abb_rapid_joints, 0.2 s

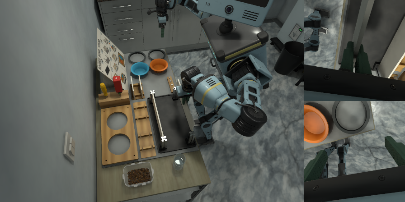R joints 126 67 -78 119 -76 106 -126, 415 -326 1054, 1 0 -100, 0 -100 0, 110. L joints 152 65 -113 132 106 -88 158, 368 282 1010, 0 0 -100, 100 7 0, 6. Torso joints 405. Base. Camera 600 867 1858, -5 -59 -81, -99 11 -2
T_ROB_R: MoveAbsJ [126.1,67.0,-77.6,118.6,-76.5,106.1,-126.1], vmax, fine, tool0;
T_ROB_R: g_MoveTo 110.0;
T_ROB_L: MoveAbsJ [152.2,65.5,-113.1,132.2,106.5,-87.8,157.7], vmax, fine, tool0;
T_ROB_L: g_MoveTo 5.5;
Set_torso [404.7];
Set_base [0.0,0.0,0.0];

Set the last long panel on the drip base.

T_ROB_L: MoveAbsJ [152.0,65.7,-113.2,132.2,106.1,-87.7,157.6], vmax, fine, tool0;
T_ROB_L: g_MoveTo 0.0;
